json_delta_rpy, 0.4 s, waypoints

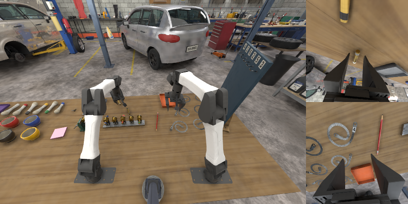R 404 -140 131, 5 4 -100, -1 100 4, 75. L 583 293 27, 35 20 -91, -50 87 0, 40. Camera -77 0 651, 73 0 -68, 0 -100 0

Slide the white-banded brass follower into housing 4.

{"right": {"position": {"x": 0.0, "y": -0.3, "z": 0.2}, "rotation": {"roll": -0.1, "pitch": 0.0, "yaw": -0.1}}, "left": {"position": {"x": -0.5, "y": -0.1, "z": -13.8}, "rotation": {"roll": 0.0, "pitch": -0.2, "yaw": -0.1}, "grip": 0.40}}
